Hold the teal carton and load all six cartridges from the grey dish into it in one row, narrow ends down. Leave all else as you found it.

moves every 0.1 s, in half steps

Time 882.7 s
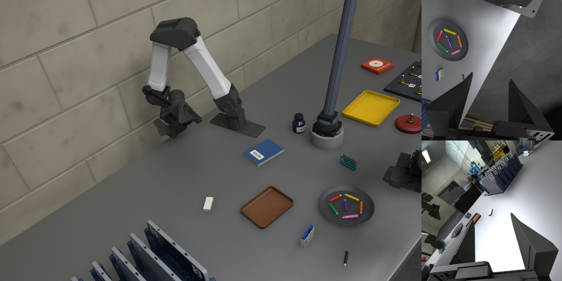C538 R448668484508514401413549500075 L596660393500600502580501440075

L500500500500500500465
L484506507502512500500
L463516516502530502500
L432532537504556504500
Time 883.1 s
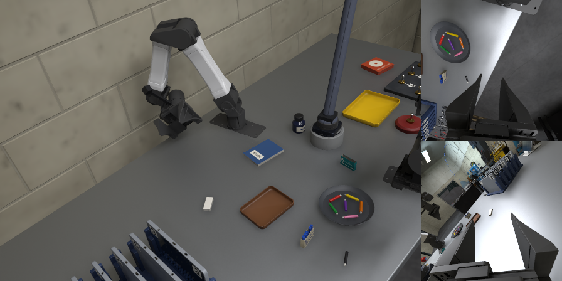C538 R448668484508514401413549500075 L592661394499600502574502433040

L408546560505578508500
L395554587507594508500
L397554611507604508500
L410550632507608510500
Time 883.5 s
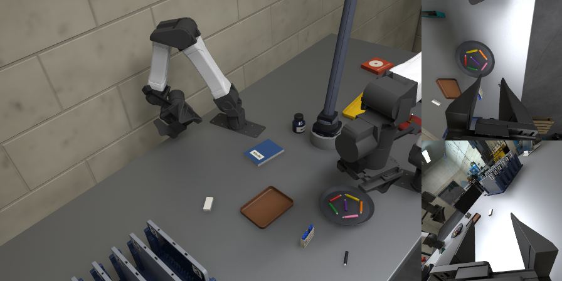C538 R448668484508514401413549500075 L575669408496600506527507404040

L433542647507610514500
L468536650507608518500
L504530648508608524500
L541522636508604532500
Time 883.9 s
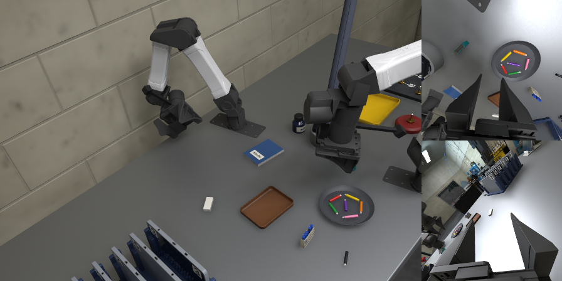C538 R448668484508514401413549500075 L568675430491599513471510405040

L572518614510600537500
L578524589512588537500
L565536568512574533500
L539540548510550523500
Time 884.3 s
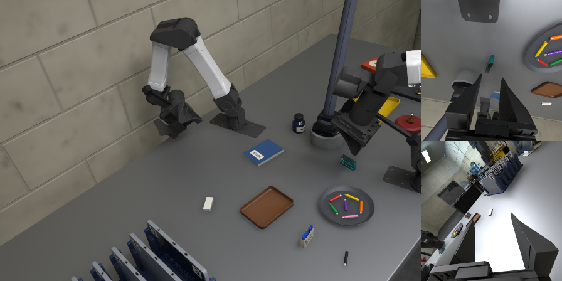C538 R448668484508514401413549500075 L579678447480594527425503434040

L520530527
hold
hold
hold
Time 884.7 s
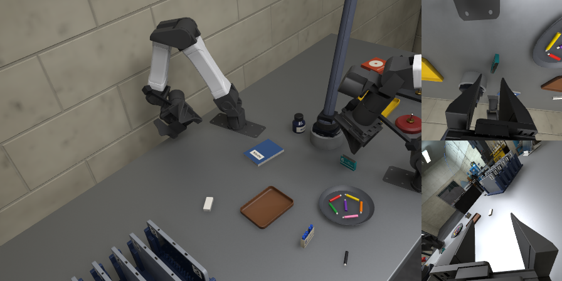C538 R448668484508514401413549500075 L580680450476592532418499443040

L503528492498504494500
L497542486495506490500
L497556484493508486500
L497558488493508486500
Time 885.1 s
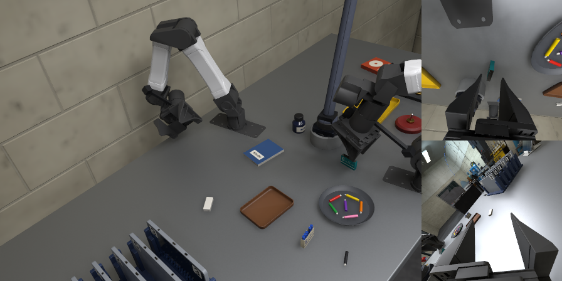C538 R448668484508514401413549500075 L579687448482594529416501445040

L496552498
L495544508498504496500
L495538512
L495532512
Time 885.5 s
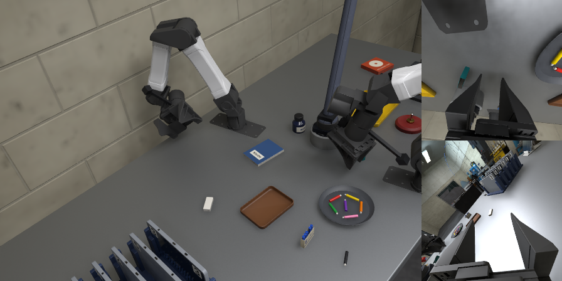C538 R448668484508514401413549500075 L578693449484595528415501447040

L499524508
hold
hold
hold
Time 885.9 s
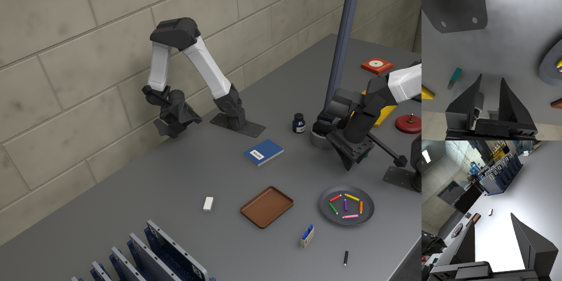C538 R448668484508514401413549500075 L578695450484595528415502447040

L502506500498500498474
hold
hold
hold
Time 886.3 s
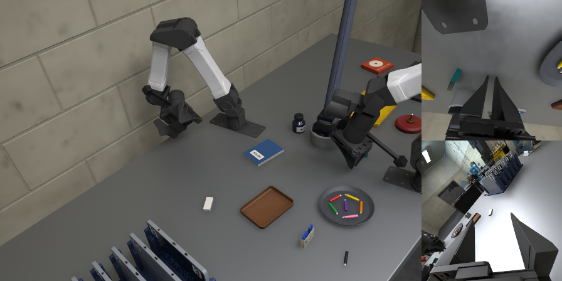C538 R448668484508514401413549500075 L578695450485595528415502447014

L500504500500500500494
hold
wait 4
L506478502500500502534
L514452503502504504500
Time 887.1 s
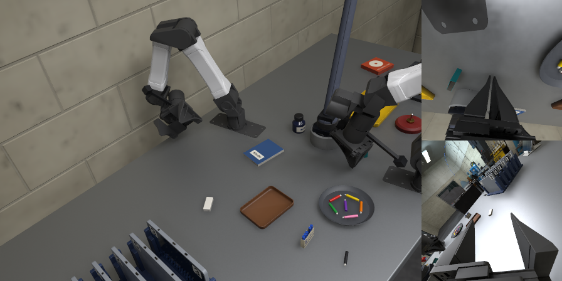C538 R448668484508514401413549500075 L578695450485595528415502447015

L529436510506528504500
L543438517510552501500
L552460525514574499500
L548482527516580499500
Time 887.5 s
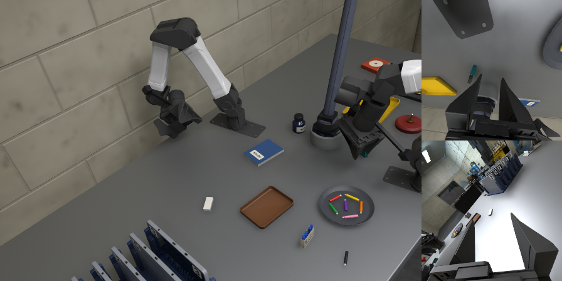C538 R448668484508514401413549500075 L585686452492593535405503470040

L538492526518574501500
L526492526520564505500
L522492525518552505500
L517496521514538503500
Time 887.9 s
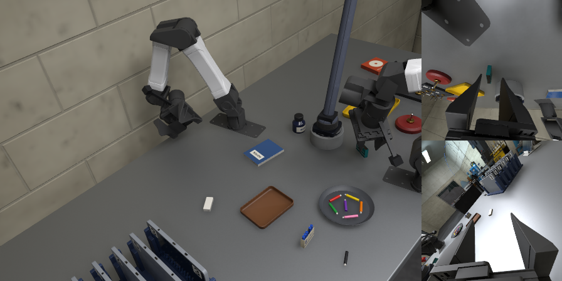C538 R448668484508514401413549500075 L589685455505590543400503506040

L513498513508522501500
L509500507506512500500
L506500504
hold
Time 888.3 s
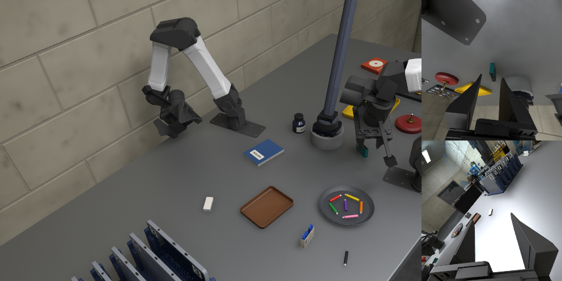C538 R448668484508514401413549500075 L590685457510588546402501519040

hold
L503520510500500498500
L501536516500496498500
L501548522
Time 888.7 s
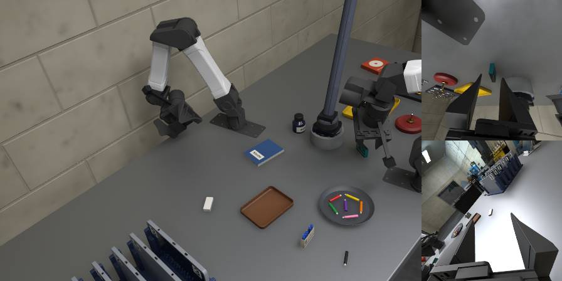C538 R448668484508514401413549500075 L590687459510588547402501518040

L505546520
L505538518
L505530514
L505522510
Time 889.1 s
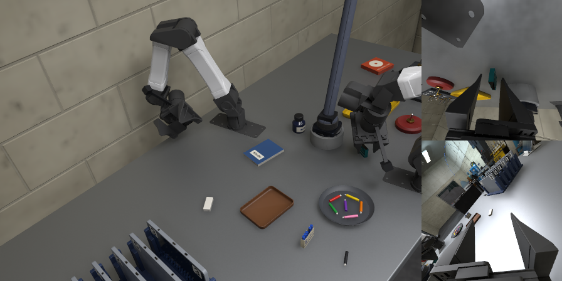C538 R448668484508514401413549500075 L591693462510588547401501517040

L502516504
hold
hold
hold
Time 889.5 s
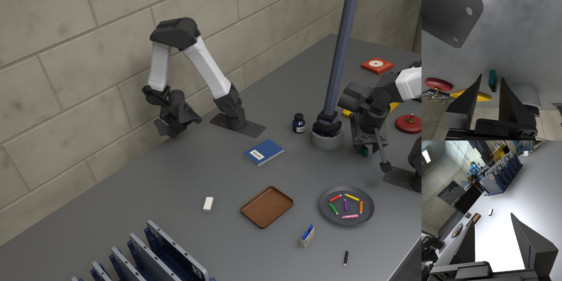C538 R448668484508514401413549500075 L591694463510588547402502517040

L502506498498500500481
hold
hold
hold
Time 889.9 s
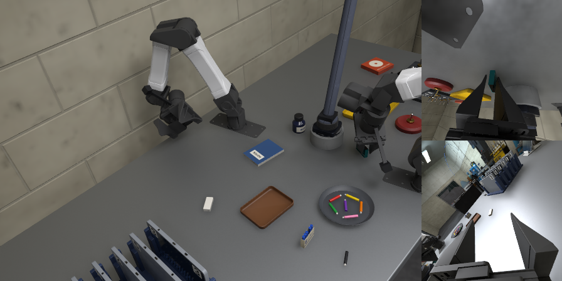C538 R448668484508514401413549500075 L591694463510588547402502517021

L502506498498500498493
hold
hold
L502504498498500500500
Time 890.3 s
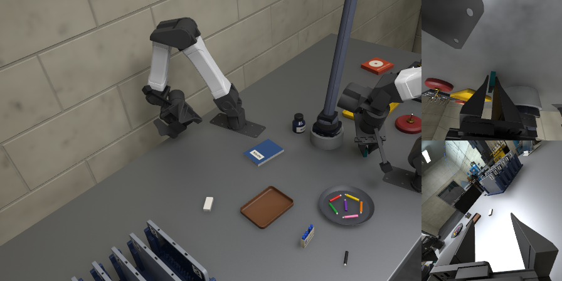C538 R448668484508514401413549500075 L591695463510588547402502517014

L500504498498500500494
hold
hold
hold
L498474502500500502500
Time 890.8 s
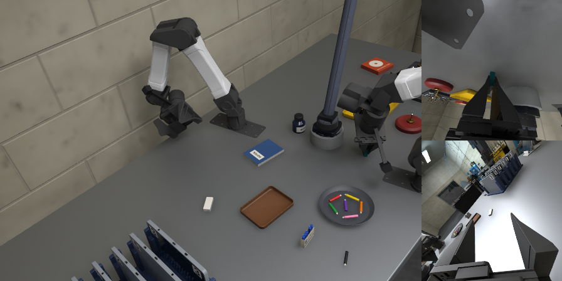C538 R448668484508514401413549500075 L591695463510588547402502517010

L490448503500496502500
L460428501498476502500
L426428495498454500500
L395444481498434500500
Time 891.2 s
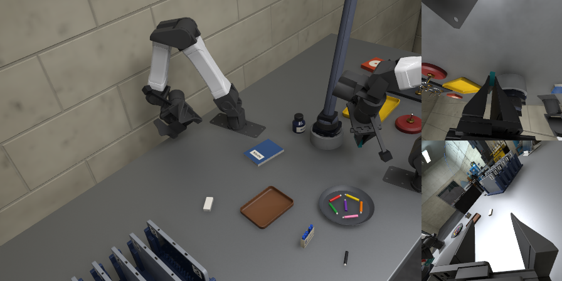C538 R448668484508514401413549500075 L586686463505588547400502506010

L380466470498424500500
L379486462498424502500
L383500460498430502500
L393510459500438502500
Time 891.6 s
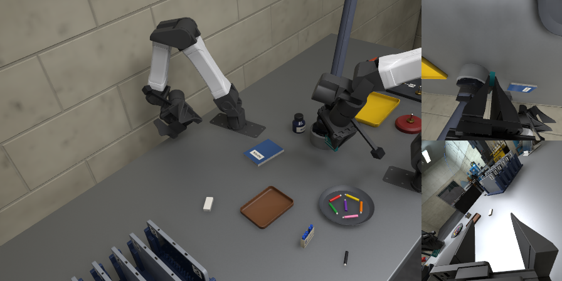C538 R448668484508514401413549500075 L565683457484588544408503460010

L405518460500448502500
L428532465500460502500
L450546471500470502500
L469550482
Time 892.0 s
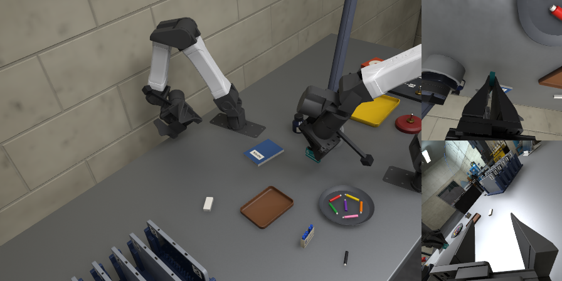C538 R448668484508514401413549500075 L553688452473588540420502441010

L489554489
L502548494498496496500
L506540494
L504528496
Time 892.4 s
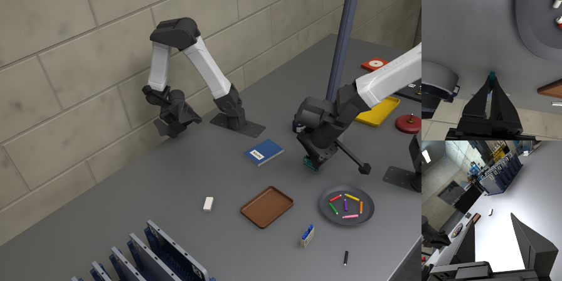C538 R448668484508514401413549500075 L553694452473588539420503439010

hold
hold
hold
L502508496500498498506
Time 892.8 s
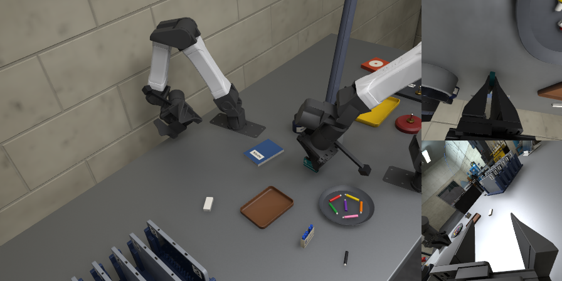C538 R448668484508514401413549500075 L553695452473588539421503439010

hold
L502508496500498500524
hold
hold
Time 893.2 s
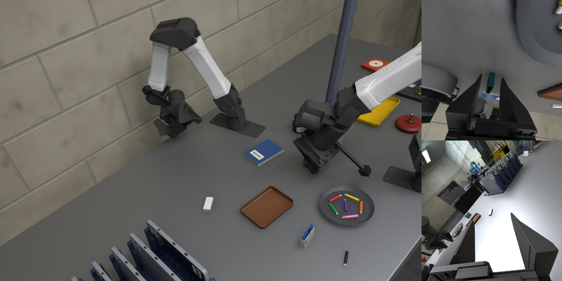C538 R448668484508514401413549500075 L553696452473588539421503439040

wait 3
R505496484501492518465 L503476486500500502500
R512490467500484536500 L510448475502500504500
R524482444498474560500 L530414462
R533476430495466576500 L543396457502502506500
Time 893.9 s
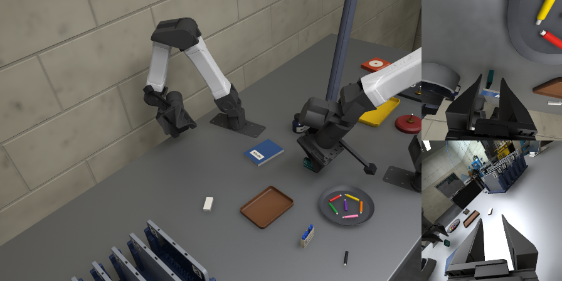C538 R450667480513516402407536493040 L556690448473588539421503439040

R547466417488460585500 L557398458
R554456412480454590500 L566412464
R564448410472452590500 L562434474
R572442411464450587500 L549452485
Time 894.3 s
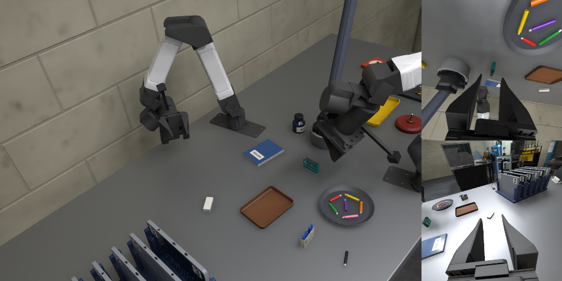C538 R458663467528519406405494471040 L564677442472587539420501440040

R587438418457448583500 L532468492
R599436425455446579500 L516478497
R614446434455444577500
R627456444455442575500
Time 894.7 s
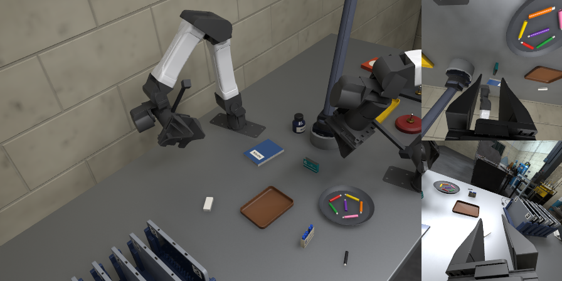C538 R476654453550517415438438451040 L570672440472588539420502440040

R637470457457440573500
R648486468459440573500
R655504480457440575500
R658518492457440577500
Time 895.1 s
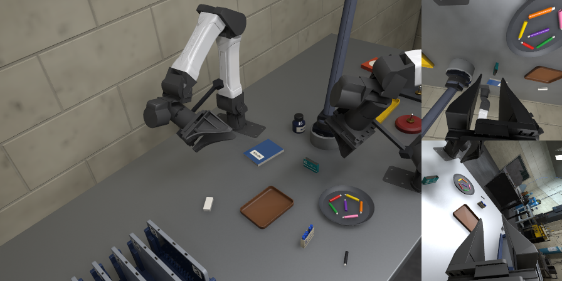C538 R497651447568522430481413454040 L570672440472588539420502440040

R655534506457444577500
R645548516459446577500
R630562530459450579500
R611572543461452581500
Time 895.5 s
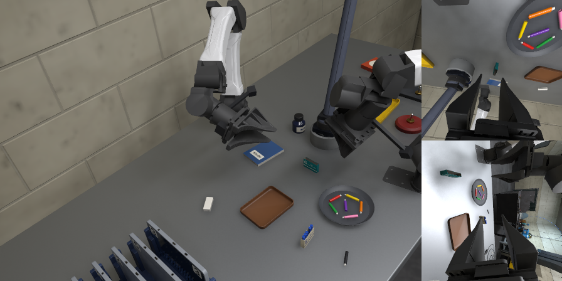C538 R525658448575542449540410485040 L570672440472588539420502440040

R592578554463454583500
R572582557461452585500
R550576557459454583500
R534570556459452581500
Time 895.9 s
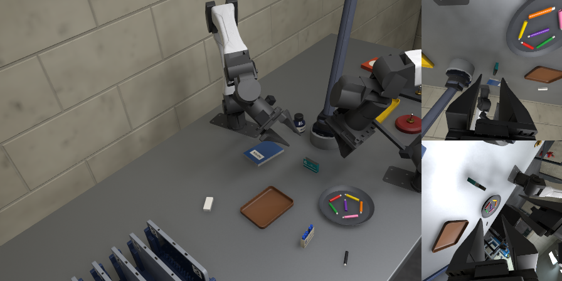C538 R538669456565562456574434515040 L570672440472588539420502440040

R521558549455452577500
R514550537455454571500
R510550527460460563500
R509550515469466552500
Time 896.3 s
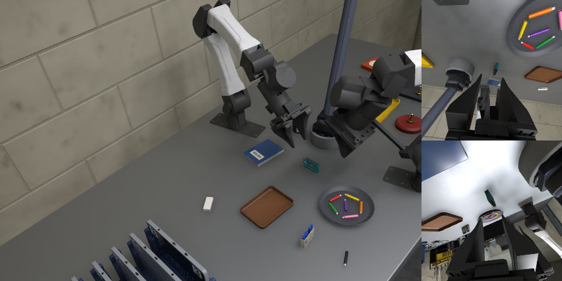C538 R543679463545575452584483552040 L570672440472588539420502440040

R512546501480478535500
R513544491
R509534489
R506522494
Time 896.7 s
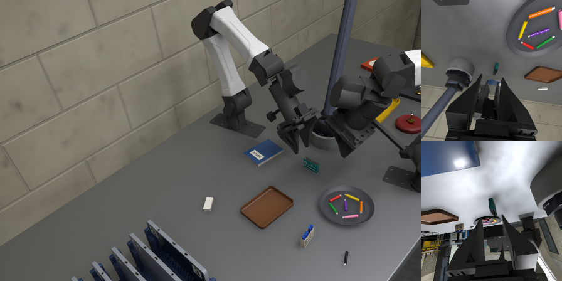C538 R544685463538577449580500560040 L570672440472588539420502440040

hold
hold
hold
R496524502502492500500
R496538504504488496500
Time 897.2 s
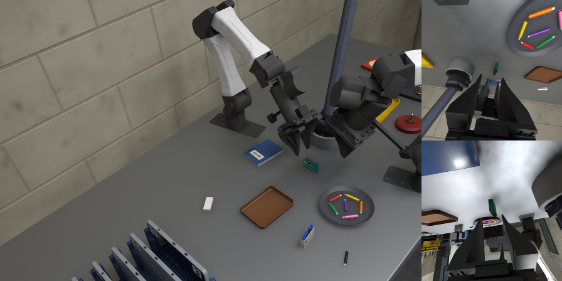C538 R545686462539577449579500561040 L570672440472588539420502440040

R502548502504486496500
R508544495502492498490
R511536491
R509530491
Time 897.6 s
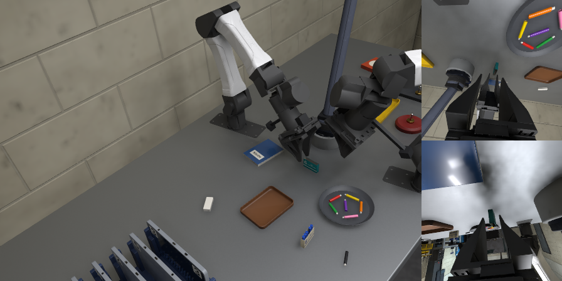C538 R546692462543577453576498565030 L570672440472588539420502440040

R506522494500500500500
R502516496
hold
hold
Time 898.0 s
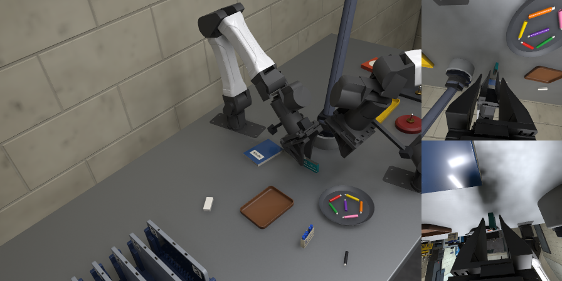C538 R547695461543577452576498565030 L570672440472588539420502440040

hold
R498508502502500500484
hold
hold
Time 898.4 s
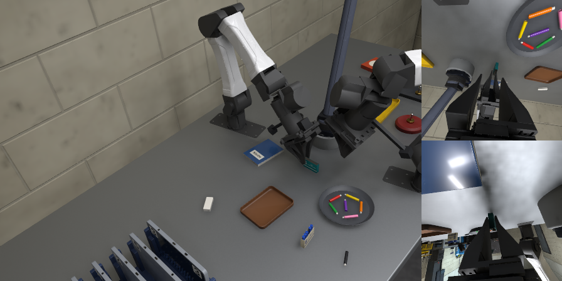C538 R547695461543577453576498565014 L570672440472588539420502440040

hold
R498506502500500500494
hold
hold
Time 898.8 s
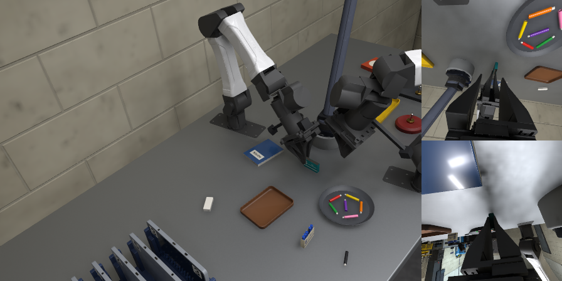C538 R547695461543577452576498565009 L570672440472588539420502440040

hold
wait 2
R496474504500500500500 L494480504502484496500
R494444500498500496500 L490466507501468488500
R498422474497500478500 L481444511503444480500
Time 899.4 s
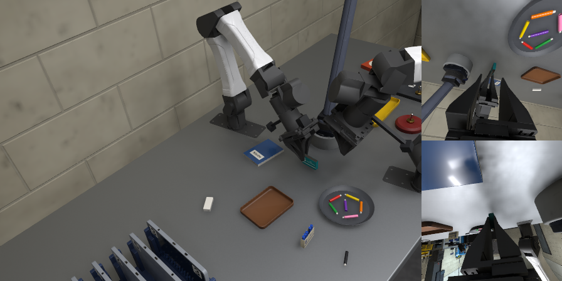C538 R546691462543577453576497565009 L569669441471588537428505431040

R504414436495500456500 L475432518505426478500
R498420406490498443500 L477432518506412476500
R489424389482494437500 L483442511510406475500
R470430384474490440500 L490464501512400473500
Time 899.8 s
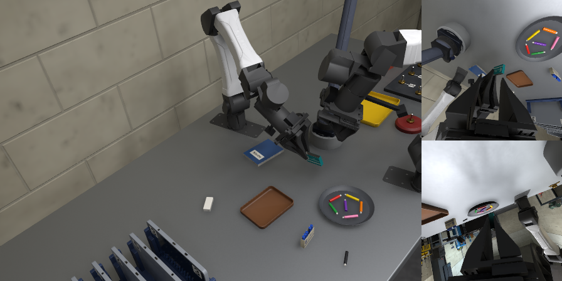C538 R546679447566556450571476566009 L565659443468591526473517405040

R452432385464488446500 L493482492514398473500
R438432386457484457500 L499500486514398471500
R436434386450480467500 L503512482514398473500
R436440378443478480500 L505516480512398475500
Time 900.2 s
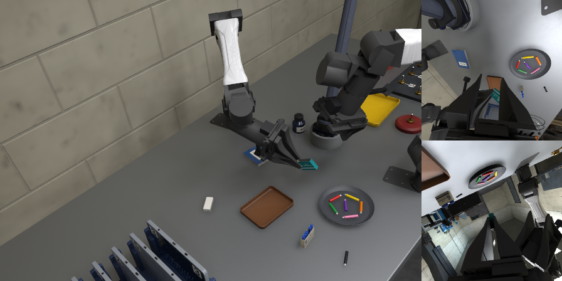C538 R538670430580529447559475576009 L565658442470594517526525407040

R440448376437476488500 L507524478513398477500
R454462375432474496500 L508530473515398477500
R468474374428474503500 L508532469515398479500
R480490385432474508500 L510536465513398481500
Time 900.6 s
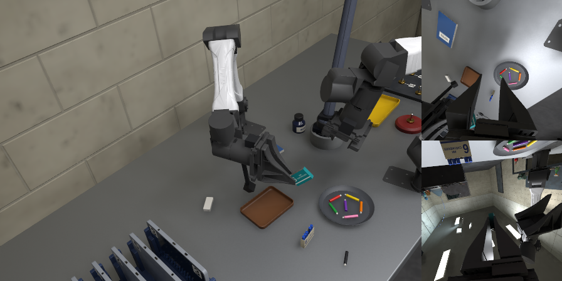C538 R530662409588505453547504588009 L565662438475596508576525441040

R488504403439478510500 L510540463511398479500
R491514424449480509500 L511544459511398479500
R492520444458486509500 L513548457511396481477
R494516466472490508500 L517550457509396481500
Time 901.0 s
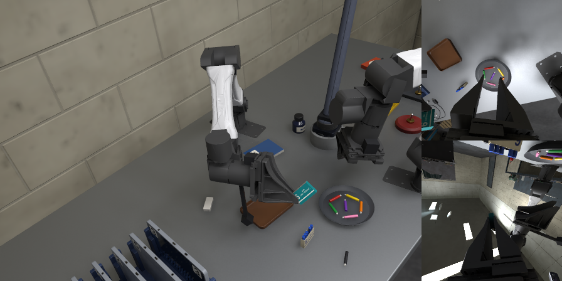C538 R529663395593496464535535587009 L567670431485599502599515504020

R495510480 L519552455507396482500
L519554453505400484500
L519558453503406484500
L521564457501418484500
